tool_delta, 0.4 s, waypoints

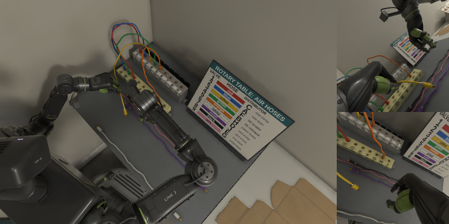R -91 858 352, -45 87 -22, 71 50 50, 12, tips 15 28 125, 15 66 126, 6 44 74, -10 40 66, -22 39 59. L -220 853 495, 51 85 12, -82 52 -25, 0, tips 16 -38 126, 16 -54 126, 6 -45 63, -10 -43 56, -22 -42 51. Base. Camera 1034, 1 91 42, 100 -1 0

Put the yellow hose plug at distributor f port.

R505490501503496498499t500500500i500499501m500500499l500500500 L531467496535511543501t502475491i505523490m500500500r500500500l500500500 B500500500
